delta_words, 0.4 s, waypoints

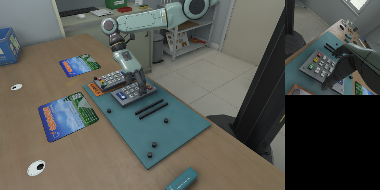R -49 458 654, 0 100 -1, 58 -1 -81, 111, tips 20 -9 149, 31 121 150, 8 122 150, -13 51 68. Base. Camera 522, -2 62 78, 100 2 0

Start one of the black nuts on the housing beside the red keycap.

R right 1 up 8 away 1 tipaway 0 open 3t500499500i500501500m500501500r500497511 B500500500
